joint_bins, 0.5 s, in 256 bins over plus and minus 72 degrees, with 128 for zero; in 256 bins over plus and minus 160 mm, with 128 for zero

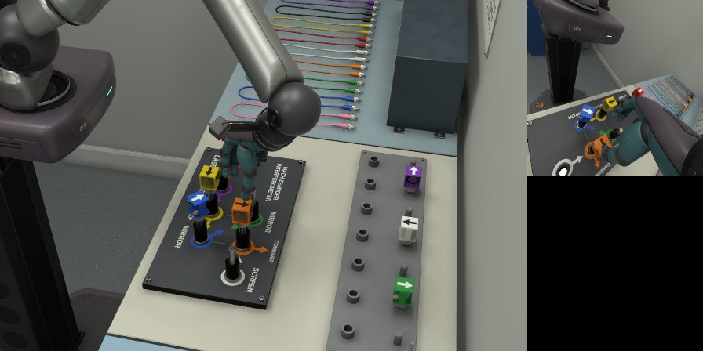R joints -12 51 -39 89 -141 -90 18, 445 -58 155, -12 -11 -99, -58 81 -2, 53, tips 15 12 124, 23 81 126, 6 81 125, -10 40 66, -22 39 59. Torso joints 786. Base. Camera 679 -925 915, -16 75 -64, 98 22 0

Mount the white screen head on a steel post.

138 140 135 102 157 134 146 142 128 128 128 128 128 128 128 128 128 128 128 128 128 128 128 128 128 128 128
